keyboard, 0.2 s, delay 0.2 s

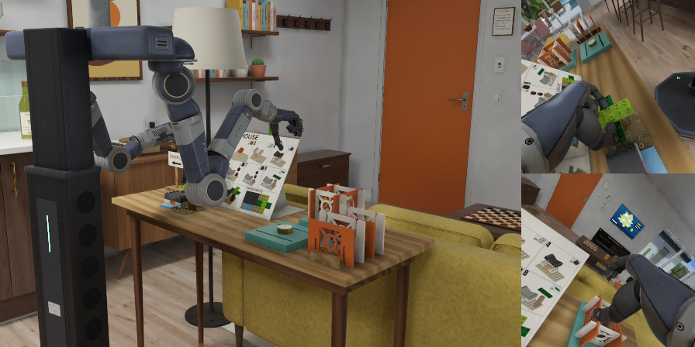R 93 242 1748, 32 90 30, 65 -44 62, 70, tips 15 4 124, 24 90 125, 6 89 125, -10 41 66, -22 39 59. L -242 433 1876, -11 99 -12, -75 0 66, 17, tips 16 -23 108, 17 -66 109, 6 -45 62, -10 -43 56, -22 -42 51. Base. Camera 523, 0 20 98, 100 0 0

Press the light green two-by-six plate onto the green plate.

R> x1 L> r13 w1 z10 thumb 0 5 0 index 0 -9 -1 middle 0 1 3 ring 0 2 2
